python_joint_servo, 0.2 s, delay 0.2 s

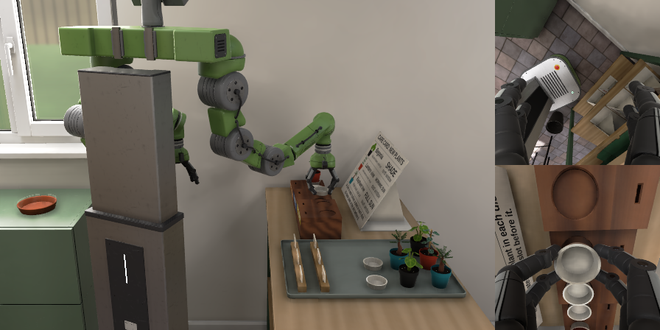R joints 21 11 37 62 126 140 -10, 530 -370 109, 0 0 -100, -42 91 0, 40, tips 19 -28 146, 18 28 146, -18 28 146, -18 -28 146. L joints -10 -48 68 92 122 145 -77, 340 150 117, 0 0 -100, 87 -49 0, 126, tips 18 74 147, 18 -74 147, -18 -74 147, -18 74 147. Torso joints 763. Base. Camera -1218 -906 797, 86 41 -31, 43 -90 -1
right.servo_j([0.364, 0.187, 0.638, 1.079, 2.198, 2.441, -0.170])
right.gripper.move(0.040)
right.move_thumb(0.019, -0.028, 0.146)
right.move_index(0.018, 0.028, 0.146)
right.move_middle(-0.018, 0.028, 0.146)
right.move_ring(-0.018, -0.028, 0.146)
left.servo_j([-0.181, -0.844, 1.186, 1.604, 2.135, 2.530, -1.338])
left.gripper.move(0.126)
left.move_thumb(0.018, 0.074, 0.147)
left.move_index(0.018, -0.074, 0.147)
left.move_middle(-0.018, -0.074, 0.147)
left.move_ring(-0.018, 0.074, 0.147)
torso.move(0.763)
base.move(0.000, 0.000, 0.000)

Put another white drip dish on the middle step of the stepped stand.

right.servo_j([0.364, 0.192, 0.629, 1.081, 2.209, 2.428, -0.163])
right.gripper.move(0.025)
right.move_thumb(0.019, -0.017, 0.143)
right.move_index(0.018, 0.012, 0.142)
right.move_middle(-0.018, 0.011, 0.142)
right.move_ring(-0.018, -0.013, 0.142)
